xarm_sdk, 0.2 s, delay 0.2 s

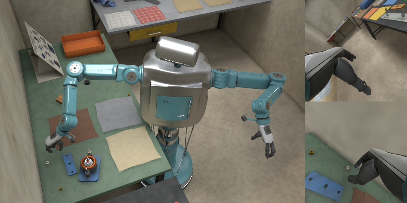R 374 -639 132, 0 0 -100, 33 -94 0, 19, tips 15 23 125, 15 71 125, 7 44 74. L 400 430 282, 0 0 -100, -88 -47 0, 96, tips 15 12 123, 21 -106 124, 4 -106 125. Base. Camera 1261 -132 1512, -68 1 -73, -3 100 3
right.set_servo_cartesian([373.6, -638.5, 132.0, 179.9, 0.1, 19.3])
right.set_gripper_position(168)
right.move_thumb(15.3, 23.4, 124.5)
right.move_index(14.9, 70.8, 125.1)
right.move_middle(6.6, 43.9, 74.0)
left.set_servo_cartesian([400.3, 429.9, 282.3, -179.9, -0.1, -62.1])
left.set_gripper_position(850)
left.move_thumb(15.2, 12.0, 123.1)
left.move_index(21.2, -105.7, 124.2)
left.move_middle(4.1, -106.2, 125.3)
base.move(0.0, 0.0, 0.0)

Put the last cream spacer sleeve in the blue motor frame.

right.set_servo_cartesian([382.6, -689.5, 93.7, 179.7, -0.1, 23.4])
right.set_gripper_position(169)
right.move_thumb(14.6, 23.4, 124.5)
right.move_index(14.8, 70.5, 125.0)
right.move_middle(6.5, 44.3, 74.7)
left.set_servo_cartesian([400.4, 429.9, 282.3, -179.9, -0.1, -62.1])
